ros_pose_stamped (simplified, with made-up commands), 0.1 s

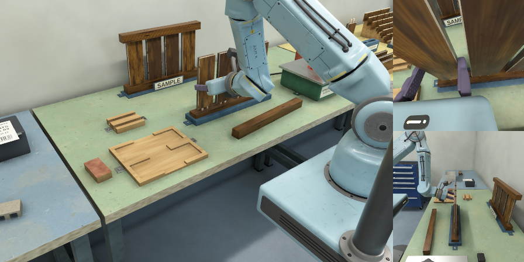R 586 20 126, 94 0 -33, 0 -100 -1, 62. Base. Camera -206 688 592, 67 -51 -53, -59 -81 2
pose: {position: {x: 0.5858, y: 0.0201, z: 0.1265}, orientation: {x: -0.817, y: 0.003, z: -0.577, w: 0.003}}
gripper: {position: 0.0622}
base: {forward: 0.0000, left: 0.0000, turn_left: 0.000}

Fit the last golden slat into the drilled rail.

pose: {position: {x: 0.5857, y: 0.0202, z: 0.1231}, orientation: {x: -0.819, y: 0.002, z: -0.573, w: 0.002}}
gripper: {position: 0.0528}
base: {forward: 0.0000, left: -0.0001, turn_left: 0.000}
